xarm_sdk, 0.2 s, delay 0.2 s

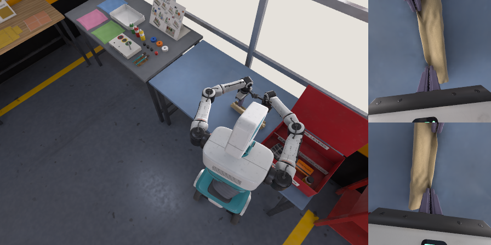R 543 6 25, -6 1 -100, 97 -23 -7, 3. L 577 183 26, -7 2 -100, -97 23 7, 3. Base. Camera -399 -61 1489, 37 32 -87, 54 -84 -8
right.set_servo_cartesian([543.4, 5.7, 24.9, -176.2, 0.2, 76.8])
right.set_gripper_position(19)
left.set_servo_cartesian([577.0, 182.9, 25.5, 175.9, 0.4, -103.5])
left.set_gripper_position(18)
base.move(0.0, 0.0, 0.0)

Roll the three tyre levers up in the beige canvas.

right.set_servo_cartesian([545.8, 5.3, 23.3, -176.6, 0.2, 76.8])
right.set_gripper_position(160)
left.set_servo_cartesian([579.8, 182.8, 23.9, 176.5, 0.1, -103.5])
left.set_gripper_position(170)
